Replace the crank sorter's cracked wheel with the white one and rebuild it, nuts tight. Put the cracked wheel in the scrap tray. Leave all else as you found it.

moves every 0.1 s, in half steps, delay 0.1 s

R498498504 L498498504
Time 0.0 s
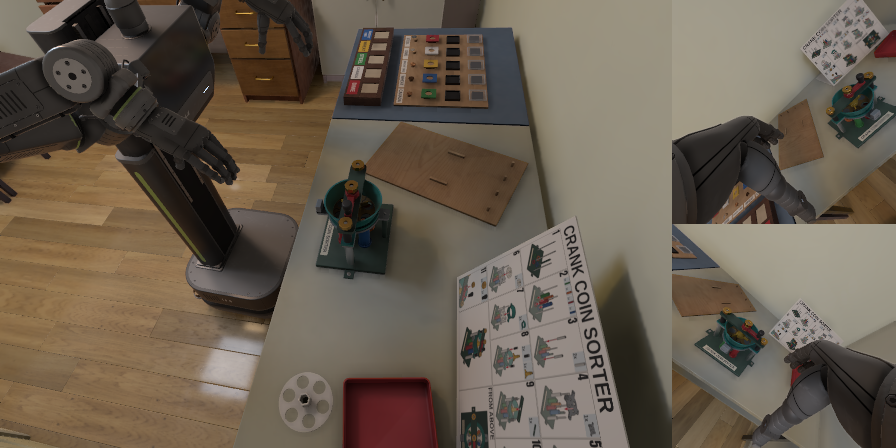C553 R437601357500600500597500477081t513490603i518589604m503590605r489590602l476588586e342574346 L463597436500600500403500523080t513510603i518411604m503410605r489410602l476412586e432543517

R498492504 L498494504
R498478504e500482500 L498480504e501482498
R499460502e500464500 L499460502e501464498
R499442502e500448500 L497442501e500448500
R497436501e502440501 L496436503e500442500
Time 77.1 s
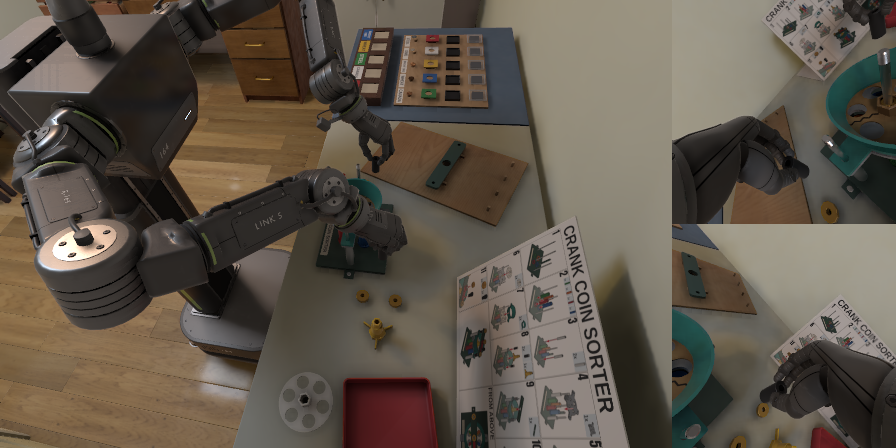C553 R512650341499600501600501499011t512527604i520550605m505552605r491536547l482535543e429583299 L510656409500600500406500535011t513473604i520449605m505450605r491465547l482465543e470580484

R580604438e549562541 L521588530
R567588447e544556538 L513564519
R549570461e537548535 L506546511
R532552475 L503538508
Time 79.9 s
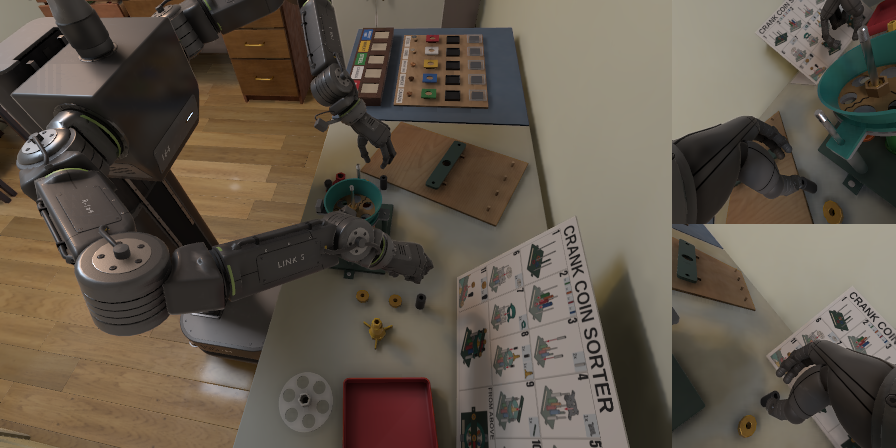C553 R516655338508600503599491514028t513519604i520560605m505560605r492534554l482532550e427588297 L506650407507600494414509550028t512482605i520440605m505440605r492466554l482467549e467579490

R404406572508462482500 L454414470490528489500l500500501
R411414569508464484500e441472466 L465444475493524492500
R421424560507468486500 L470466479494520493500
R438444548505474489500 L472484480494518495500
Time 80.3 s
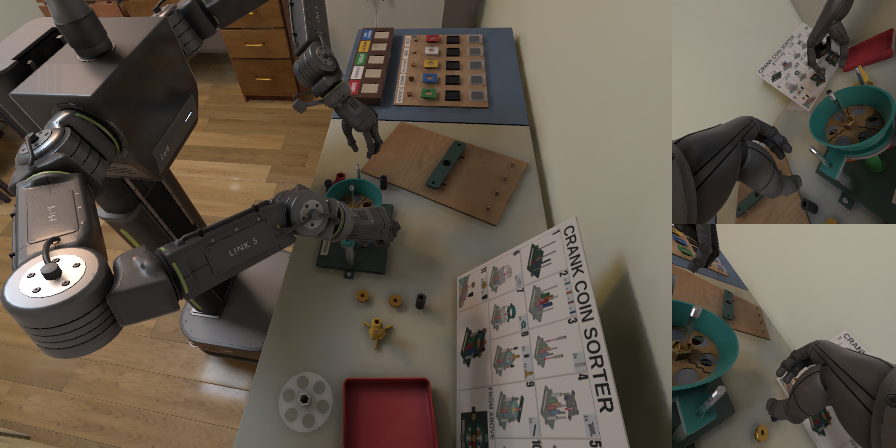C553 R502641349517598509593481532028t513519604i520560605m505560605r492534555l482533550e417584291 L500639402511599488422516561028t512482605i520440605m505440605r492466556l482467550e465574493

R449462538504480491500 L470492479493518492500
R452480537504480491500 L468498478493520492500
R446490541504478491500 L466500478493522492500
R445496543504478491500 L462502473492524489500
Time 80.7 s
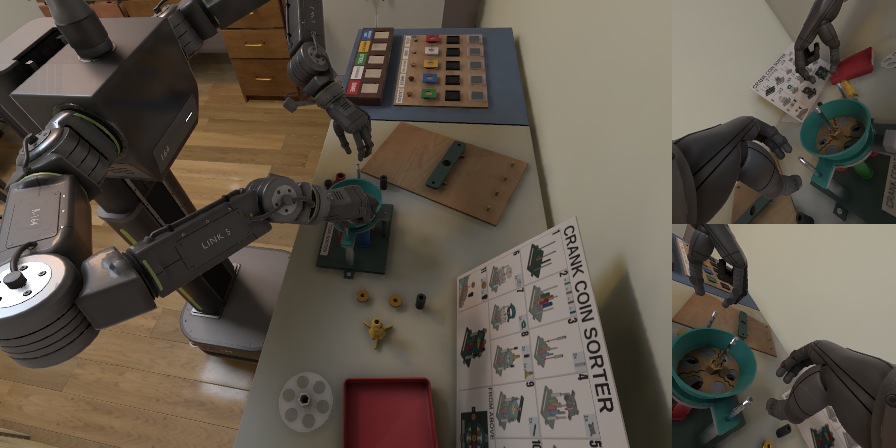C553 R494636355521597513587475542028t513519604i520560605m505560605r492534555l482533550e412584288 L496638399514598483430522568028t512482605i520440605m505440605r492466556l482467550e465576493

R449500538504480491500 L454504470490528489500
R455508534503484493500 L458506472490526489500
R460516530503484493500 L463510476491522491500
R458530533503484493500 L468516478493520492500
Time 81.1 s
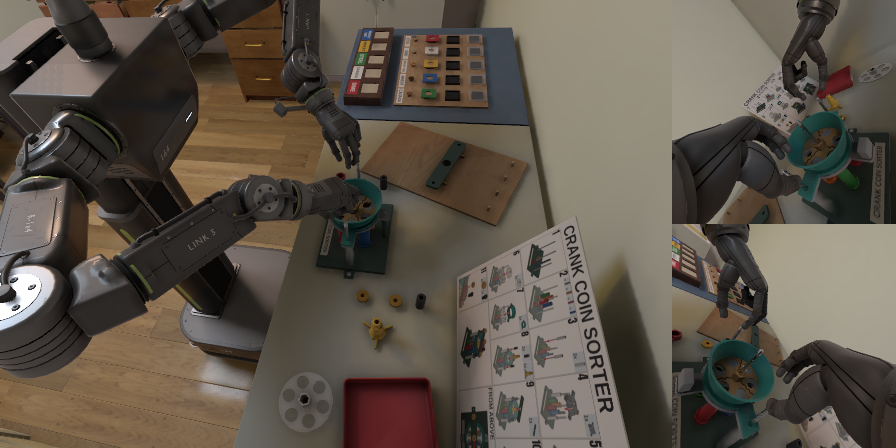C553 R487637360524596517581471550028t513519604i520560605m505560605r492534555l482533550e409586286 L490639394517596476441529576028t512482605i520440605m505440605r492466556l482467550e466580494

R455538534502482490500 L468522478493520492500e508530497
R460534530503484493500 L473522483494518493500e506528496
R470526521503488495500 L479518488495512496500e505520494
hold
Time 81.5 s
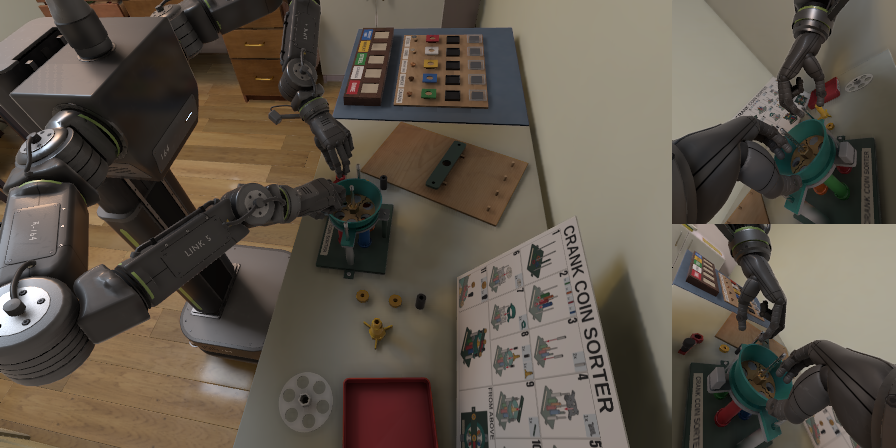C553 R481643365527594520576467556028t513519604i520560605m505560605r492534555l482533550e407591285 L486642391518594472450533580028t512482605i520440605m505440605r492466556l482467550e467584493

hold
R496502505 L497500501498502499500
R496500503 L497500501
hold
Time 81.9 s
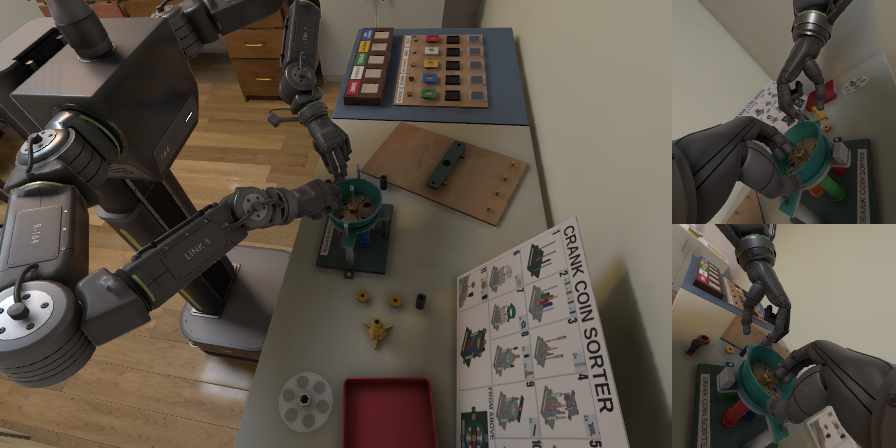C553 R481643366527594521575466557028t513519604i520560605m505560605r492534555l482533550e407592285 L485643390518594471451534580028t512482605i520440605m505440605r492466556l482467550e467585493

hold
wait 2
R501510503t500501500i500498500m500497500 L501510498t500497500i500503500m500502500
R503520504498500499500t500503500i500496500m500495500 L502522496500498500500t500495500i500505500m500504500
R506534505i500496500 L503534493t500495500i500505500m500504500
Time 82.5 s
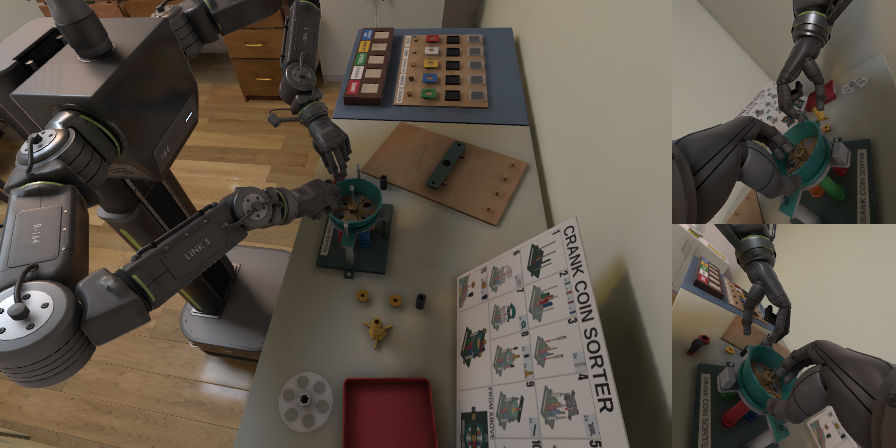C553 R481644366527594521575466557027t513519604i520559605m505558605r492534555l482533550e408593286 L485644390518594471451534580026t512480605i520442605m505442605r492466556l482467550e467586493

R508538506t500503501i500496500m500495500 L506538492t500495500i500505500m500504500
R506534505t500503501i500496500m500495500 L503534493t500496500i500505500m500504500
R505524504t500504500i500495500m500495500 L503524495t500496500i500506500m500504500
Rt500505500i500495500m500495500 Lt500496500i500506500m500505500
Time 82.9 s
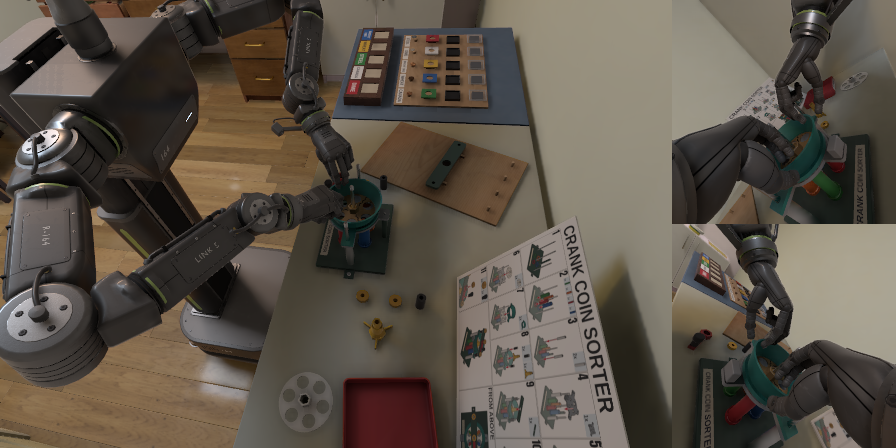C553 R482650366527594520575466557017t513523605i520553605m505552605r492534555l482533550e410596286 L486650389518594471450534580014t513474605i520448606m505447605r492466556l482467550e468591491

Rt500505500i500495500m500495500 Lt500495500i500506500m500505500
Rt500505500i500495500m500495500 Lt500495500i500506500m500505500
Rt499505500i500495500m500495500 Lt500495500i500506499m500505500
Rt499505500i500495500m500495500 Lt500495500i500503499m500505500
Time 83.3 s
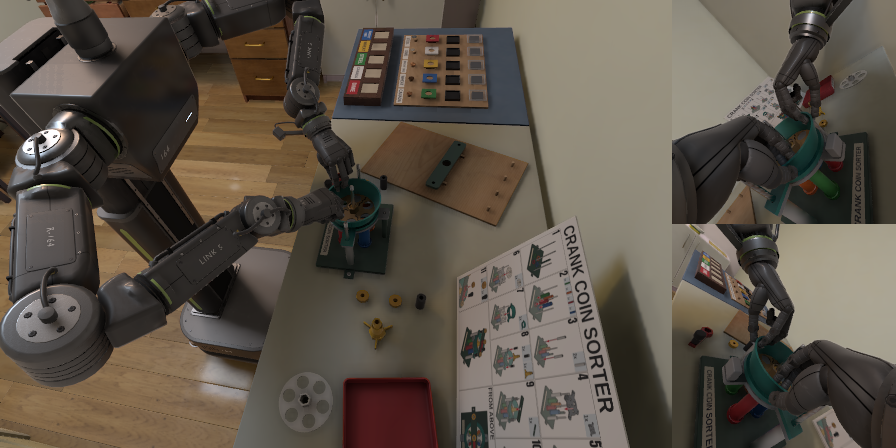C553 R482651367527594520575466557005t513529605i520547605m505546606r492534555l482533550e410597287 L486651389518594471450534580002t513469605i521455606m505453605r492466556l482467550e469592491

Rt500505500i500495500m500500499 Lt500498499i499503499m500501500
Rt500504498i500498499m500497498 Lt501490496i498507498m499503498r500500499l500500499
R497500501t501513495i498495497m499492496r500500499l500501499 Lt502481492i497511496m499507495r500500497l500500498
Rt503521491i497490495m499488494r500500497l501500498 Lt503476489i496513494m499510494l501500498
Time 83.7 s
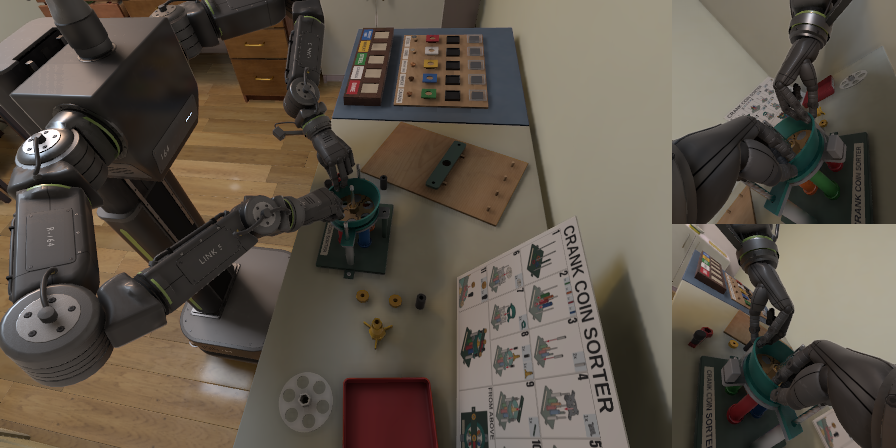C553 R482651367527594520575466557000t512531605i520543606m505545605r492534555l482533550e410597287 L486651389518594471450534580000t513468604i521456606m505455605r492466555l482467549e469592491

R497498501t503523489i497490494m499488493l501500498 Lr500500498l501500498
R497488501m499489494l501500498 L497488501i496513494m499510495r500500498l501500498
R497474501r500500498l500500498e501480498 L497474501r500500498
R496452503t503522490r500500498l500500498 L497450501t503477489r500500498l500500498
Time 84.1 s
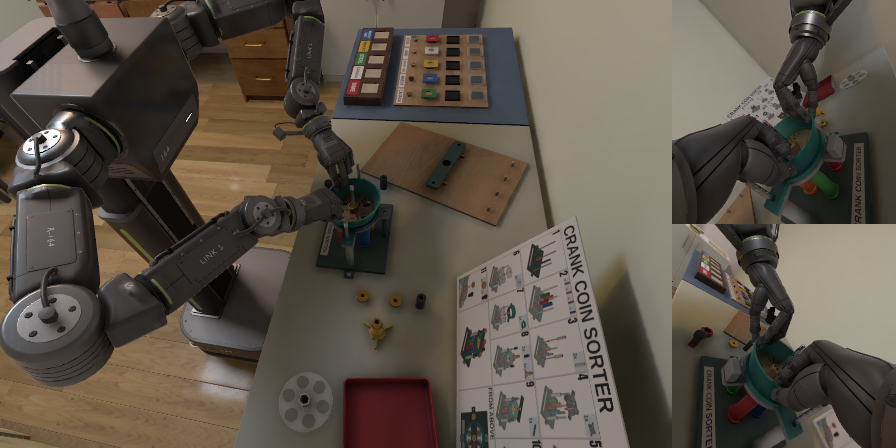C553 R483650367527594520575466557000t512533604i518543605m507544605r492534552l483533547e410596286 L487650389518594471450534580000t513467604i522457606m504456604r492466552l483467547e469591491

R496432503i499491496r500500498l500500498 L497432501
R495418502 L495418502r500500498l500500498e490426498
R496410503r500500498l500501498e491440500 L496410500e487418500
R496406503e492442503 L497406501
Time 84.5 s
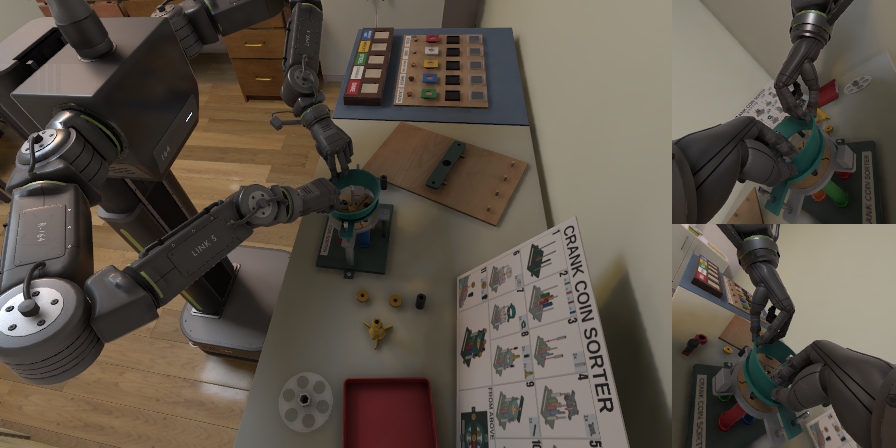C553 R483640367527594520575466557000t513533604i519543605m507544605r492534550l482533545e409589286 L487640389518594471450534580000t513468604i523457605m504456605r492466550l482467545e467581492

R495404502e489442504 L496406500i493513494r500499498l500499499
R493408497m497488493r500501498l500501499e480446500 L494410495
R492418485 L491420482
R484444459 L485444457
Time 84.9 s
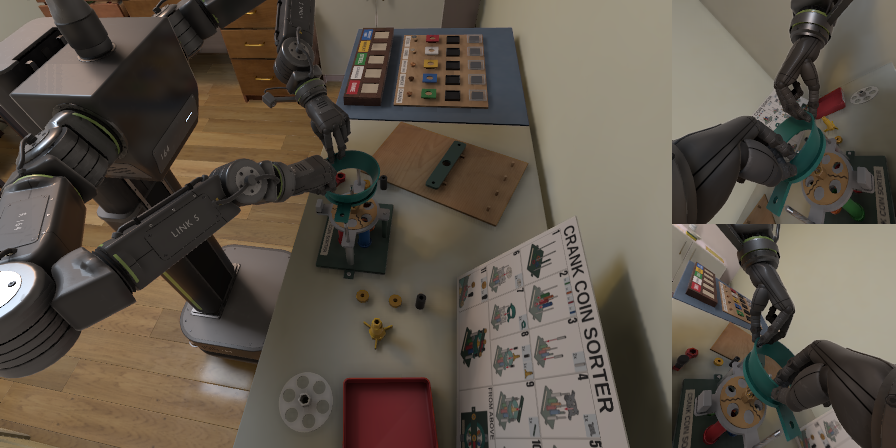C553 R482626366527594520575466557000t513533604i519543605m505544605r492535548l482534543e406580286 L486626388518594471450534580000t513468604i522457605m504456605r492465548l482466543e464569491

R475472431 L475472431
R465496409i499491496m501489494r499501499 L466496407
R461508394 L461510394e534506390
R460516391 L459518390501500498500
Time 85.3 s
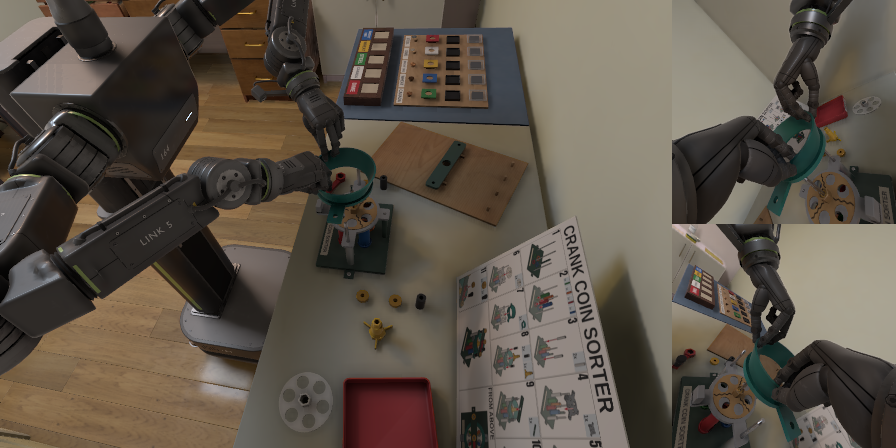C553 R478621356527594520575466557000t512533604i519543605m501544605r491536547l482535543e393583282 L483621378518594471450534580000t513467604i522457606m504456605r492465548l482466543e468567479

R459520388 L459520390
R459524390 L459524390
R460530393 L460530393e514528381
R462542398 L461544400e510538385
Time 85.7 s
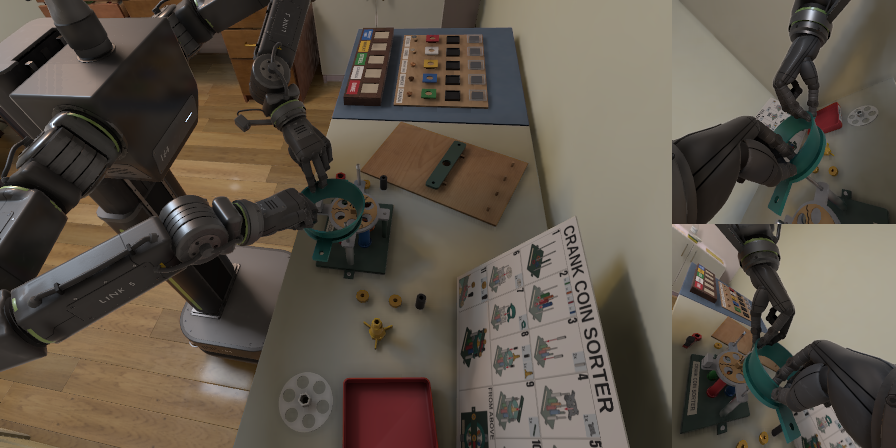C553 R472625338527594521574466557000t512532604i520543605m501543605r491536547l482535543e377592280 L477625360518594472450533580000t513467604i522457606m504456605r492465548l482466543e471569460

R465560409 L465560409e505548394
R472580427 L472580427
R480596444t502522490 L477598445
R484608459 L484610459i494514493r500499499l500499499
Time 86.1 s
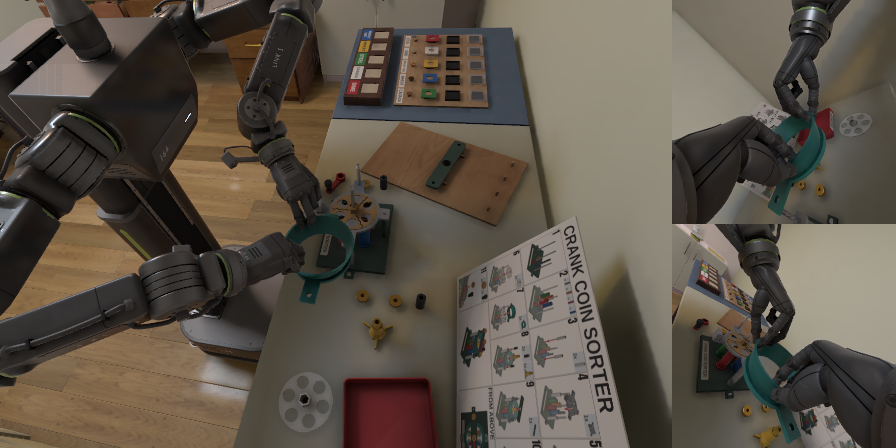C553 R467634324527594521574466557000t512532604i520543605m501543605r491536547l482535543e368597281 L472634346518594472450533580000t513467604i521457606m504456605r492465548l482466543e472578446

R486612465 L485614466e500594447
R487614467e504502500 L486616469e498608457
R487614467e521500499 L483616470e493630468
R487614472 L484616473e486648482
